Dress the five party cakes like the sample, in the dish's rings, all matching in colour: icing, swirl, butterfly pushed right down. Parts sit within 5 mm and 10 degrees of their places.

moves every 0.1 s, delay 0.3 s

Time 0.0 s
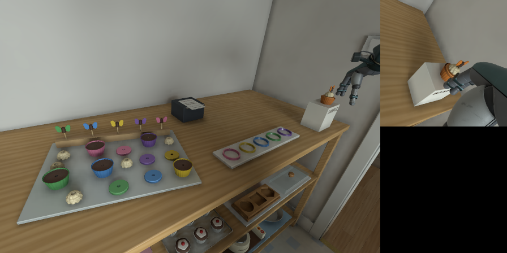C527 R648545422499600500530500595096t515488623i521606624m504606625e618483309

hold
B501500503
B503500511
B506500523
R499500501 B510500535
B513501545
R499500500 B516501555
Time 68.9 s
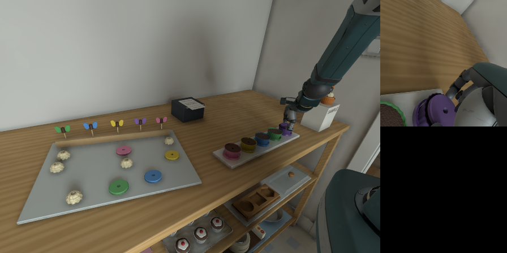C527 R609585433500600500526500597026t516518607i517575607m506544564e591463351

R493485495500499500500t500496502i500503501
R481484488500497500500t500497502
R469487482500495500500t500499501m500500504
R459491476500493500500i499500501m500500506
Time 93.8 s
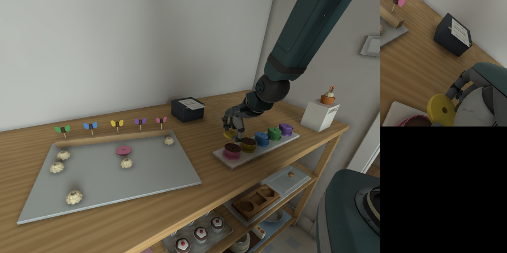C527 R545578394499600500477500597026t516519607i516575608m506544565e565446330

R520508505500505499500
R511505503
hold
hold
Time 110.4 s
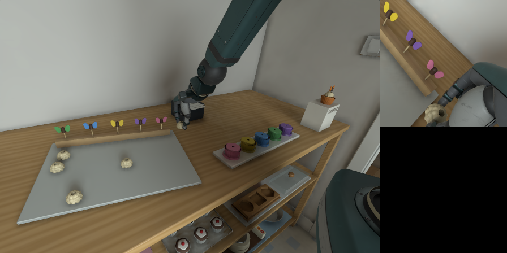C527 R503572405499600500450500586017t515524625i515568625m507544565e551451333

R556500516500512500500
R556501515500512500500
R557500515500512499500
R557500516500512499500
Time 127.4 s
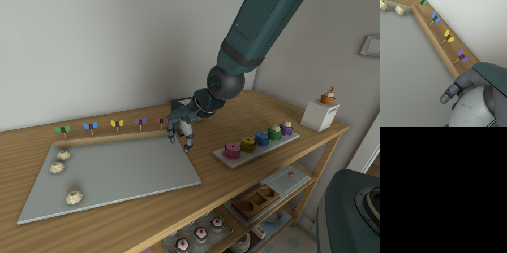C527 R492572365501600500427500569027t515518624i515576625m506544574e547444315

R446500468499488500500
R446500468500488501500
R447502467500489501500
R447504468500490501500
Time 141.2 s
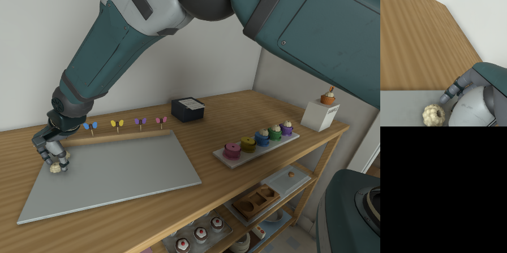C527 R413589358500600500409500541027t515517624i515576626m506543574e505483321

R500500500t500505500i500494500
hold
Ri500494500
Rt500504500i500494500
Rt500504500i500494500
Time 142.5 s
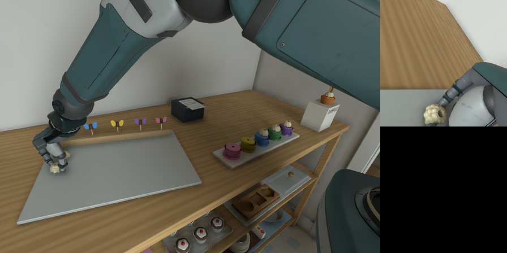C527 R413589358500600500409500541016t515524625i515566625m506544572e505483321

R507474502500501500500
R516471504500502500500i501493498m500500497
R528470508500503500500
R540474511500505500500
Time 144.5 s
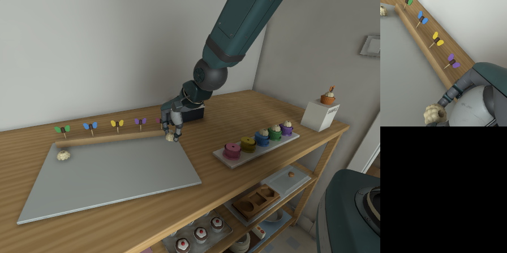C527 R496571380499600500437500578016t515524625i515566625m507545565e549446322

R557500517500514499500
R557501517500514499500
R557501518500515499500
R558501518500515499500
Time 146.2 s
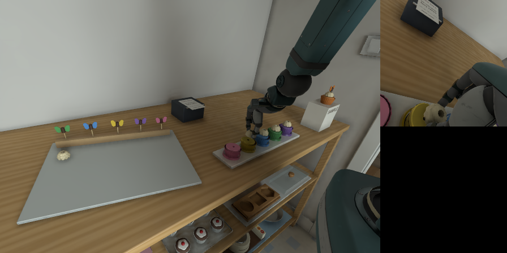C527 R559575398500600500488500599016t515524625i515566625m507545565e571444328

R500510501
R500506500
hold
hold
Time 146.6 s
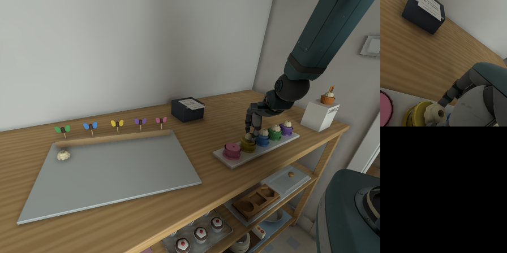C527 R559579398500600500488500599016t515524624i515566625m507545565e570447332

Rt500503499i500497499
Rt500500501i500500501
Rt500498500i500502500
Rt500496500i500504500
Rt500493499i500509499m500500502
Rt500493500m500499505
Rt500496500i500505500m500499507
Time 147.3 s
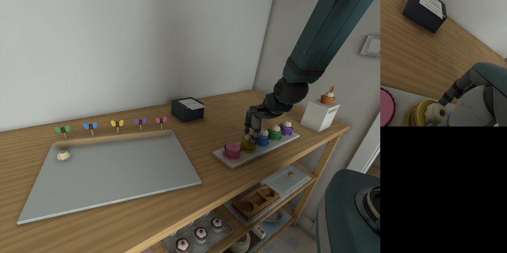C527 R559580398500600500488500599019t515522624i515568626m507545565e570447333

Rt500500501
R499495500m500500504
R497487499m500500503
R487482497500497500500
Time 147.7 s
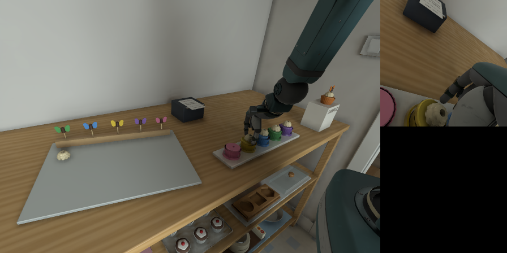C527 R559580398500600500488500599029t515516624i515576625m507544571e570447333

R472484494500492500500
R457490492500489500500
R448494491500487500500
R443496490500486500500
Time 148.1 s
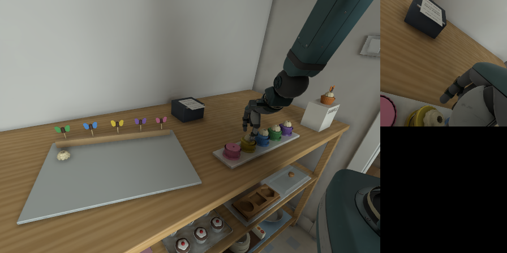C527 R554574397500600500483500599027t515517625i515576626m507544574e569444327

R441498489500485500500
R440500489500486501500
R440500489500486501500
R440500488500486501500
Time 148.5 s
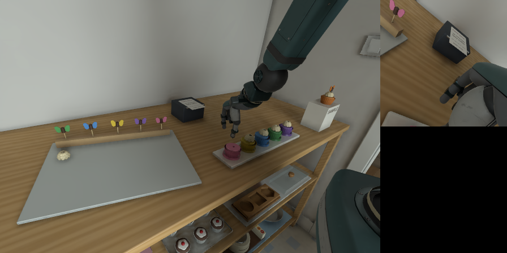C527 R532572393501600500464500593027t515518625i515576626m507544574e562444325

R439500488500487501500
R439500488500487501500
R439501487500488501500
R440500487500488501500
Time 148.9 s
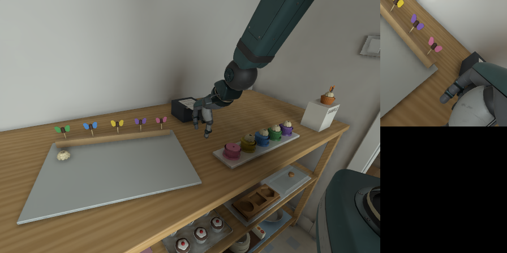C527 R509572389500600500446500584027t515518625i515576626m507544574e553446325

R440500487500489500500
R441500488500490500500
R441500488500490501500
R441500487500491501500
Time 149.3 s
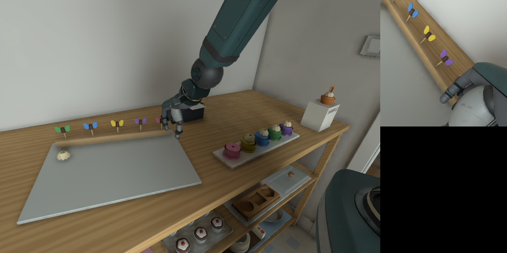C527 R485572385501600500433500574027t515518625i515576626m507544574e543450326

R441500487500491501500
R441500488500491501500
R442500488500492501500
R442500488500493501500
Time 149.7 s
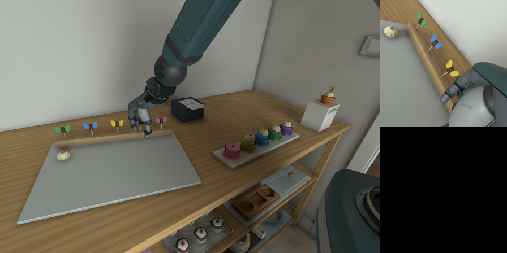C527 R461572381500600500423500564027t515518625i515576626m507544574e532456326

R442500488500493501500
R442502488500493501500
R443504488500493501500
R447508490500494501500
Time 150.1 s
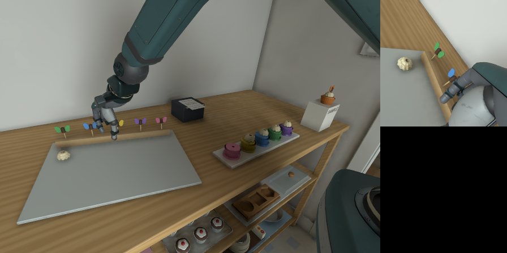C527 R437572377500600500417500555027t515518625i515576626m507544574e521465325

R454513491500495501500
R466517493500496501500
R479518496
R490514498
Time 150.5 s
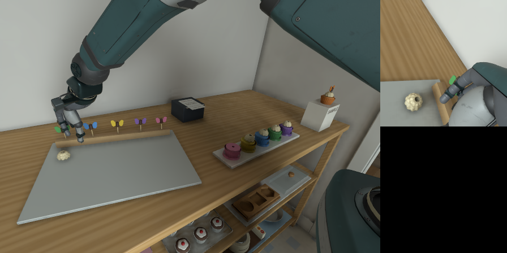C527 R415575372501600500412501548027t515518625i515576626m507544574e510479325

R497507499
hold
hold
hold
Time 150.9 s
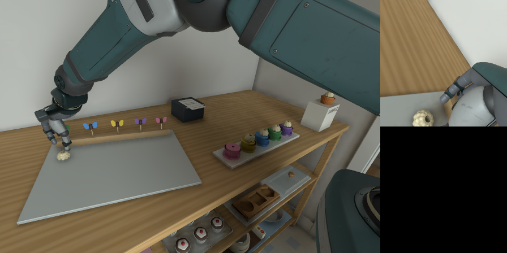C527 R410581371500600500411500546027t515518625i515576626m507544574e506486326

R500506501
R500512501
R500517500
R500516500
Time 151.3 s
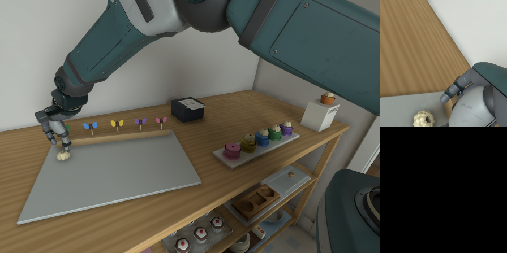C527 R410581371500600500411500546027t515518625i515576626m507544574e506487326

R500513500
R500510501
hold
hold
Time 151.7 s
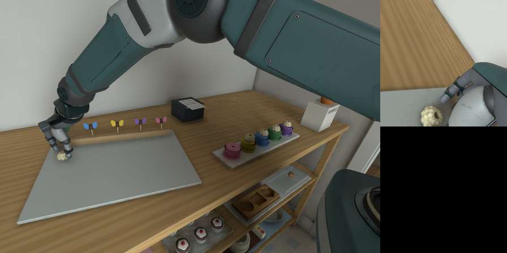C527 R410588371500600500411500546027t515518625i515576626m507544574e504490326

hold
Rt501506500i500495500
hold
Rt500506500i500495500
Rt500506500i500494500
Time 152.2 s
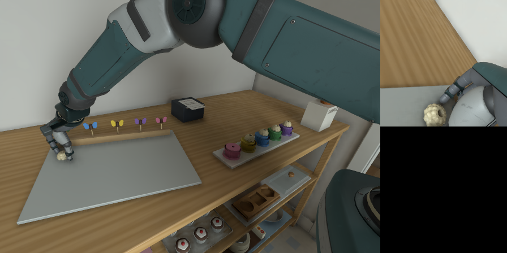C527 R409589372500600500411500546026t515519625i515575626m507544574e504491327

Rt500505500
Rt500502499i500498499
Rt500505498i500495498m500500499
Rt500507498i501493498m500500497
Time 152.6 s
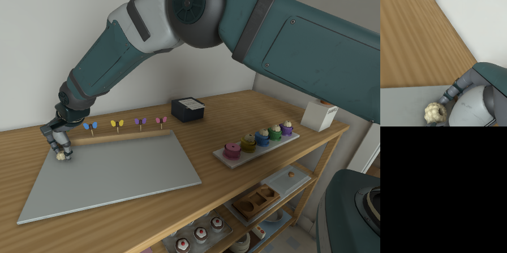C527 R409589372500600500411500546017t515524625i515570626m507544574e504491327

hold
R501494500m500500497
R502486500m500500497
R505476500500500500500m500500497
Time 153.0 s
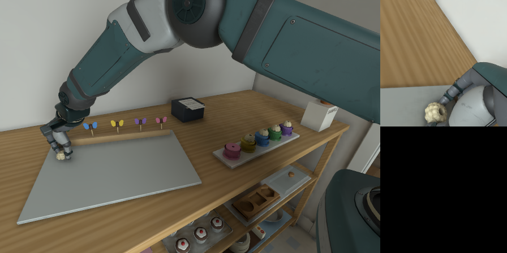C527 R409589372500600500411500546016t515525624i515569625m507544572e504491327

R512470501500501500500
R525469503500502500500t501507499m500500497
R538471505500503500500
R549478506500505499500
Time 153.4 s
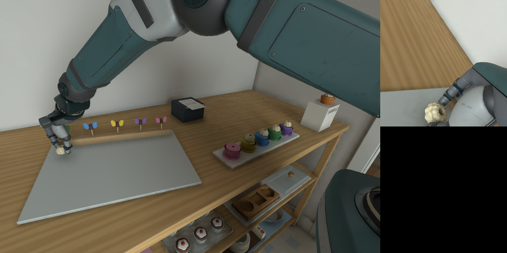C527 R412581372500600500412500547016t515525624i515569625m507544568e507484326

R555486507499506499500m500501498
R557494507499506499500
R558498507500506499500
R559500508500507499500
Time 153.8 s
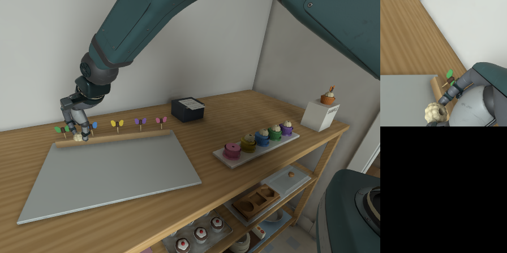C527 R431571374499600500415499552016t515525624i515569625m507544566e518467324

R559501508500508499500
R558501508500508499500
R559500508500508499500
R559500508500509499500
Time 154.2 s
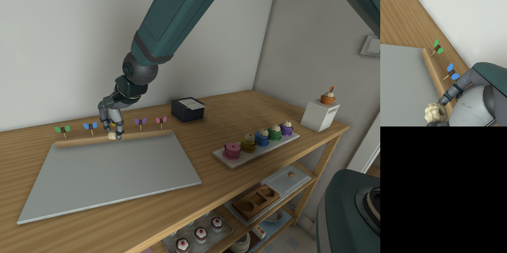C527 R454571376499600500420499561017t515525624i515569625m507545565e530457324

R559500509500510499500
R559501509500510499500
R560501509500511499500
R560500509500511499500
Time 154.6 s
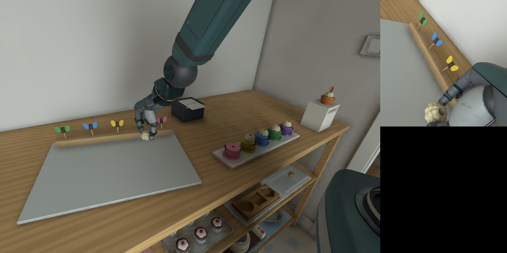C527 R478571379499600500429499570017t515525624i515569625m507545565e541449323

R560500509500512499500
R560500509500513499500
R560501509500513499500
R561501509500514499500
